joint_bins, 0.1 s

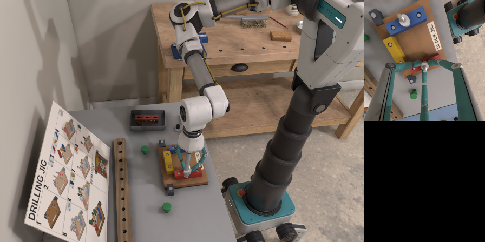R joints 69 19 -105 108 64 -77 -29, 435 52 56, 0 0 -100, -55 83 0, 17, tips 0 -15 199, 14 8 199, -12 7 199. Torso joints 497. Camera 660 639 944, -21 -67 -72, -97 25 5

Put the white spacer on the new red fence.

128 128 128 128 128 128 128 4 128 126 129 132 130 129 125 130 129 128
